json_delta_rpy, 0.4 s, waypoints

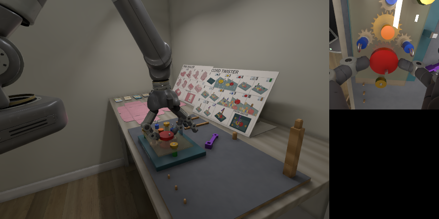R 411 -233 84, 1 -1 -100, 84 -54 1, 52, tips 0 -39 163, 30 108 169, 0 36 165, -30 109 169. Base. Camera -63 -547 374, 79 52 -32, 53 -85 -8

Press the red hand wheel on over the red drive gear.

{"arm": {"position": {"x": 0.1, "y": 0.0, "z": -5.1}, "grip": 0.33, "thumb": {"thumb_x": 0.0, "thumb_y": 1.7, "thumb_z": -0.7}, "index": {"index_x": 0.0, "index_y": 0.1, "index_z": -0.1}, "middle": {"middle_x": 0.0, "middle_y": -1.0, "middle_z": -0.1}, "ring": {"ring_x": 0.0, "ring_y": -0.2, "ring_z": 0.1}}}
